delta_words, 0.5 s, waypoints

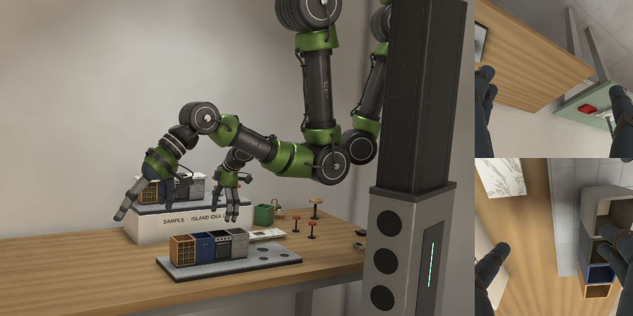R -30 443 1578, -11 99 -7, 47 -1 -88, 103, tips 0 -61 145, 12 59 146, -12 59 147. L -194 307 1106, -35 91 22, -54 0 -84, 126, tips 0 75 145, 12 -74 147, -12 -74 147. Base. Camera 580, 1 17 99, 100 -4 0

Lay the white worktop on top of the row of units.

R right 99 down 37 away 139 tipaway 3 tipright 6 close 1t500500500i500500500m500500500 L right 0 tipaway 0 B500500500
